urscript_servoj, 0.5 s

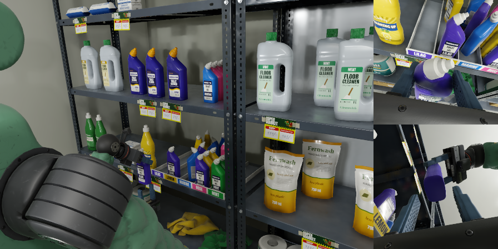R joints 38 2 -65 52 36 108 28, 756 102 -1, 0 0 100, -97 26 0, 55. L joints 17 -4 -10 125 3 -88 -3, 766 100 131, 78 -21 -59, -26 -97 0, 55. Torso joints 694. Base. Camera -236 -583 642, 86 41 -29, 41 -91 -6
servoj([0.6648, 0.0304, -1.1430, 0.9103, 0.6355, 1.8830, 0.4835]) # right
rq_move(127) # right
servoj([0.3007, -0.0656, -0.1734, 2.1749, 0.0558, -1.5359, -0.0557]) # left
rq_move(128) # left
set_torso([0.694])
set_base([0.000, 0.000, 0.0000])

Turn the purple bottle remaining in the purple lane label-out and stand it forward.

servoj([0.6650, 0.0295, -1.1424, 0.9089, 0.6362, 1.8834, 0.4843]) # right
servoj([0.3616, -0.0618, -0.1554, 2.0909, 0.0750, -1.5116, -0.0619]) # left
rq_move(150) # left
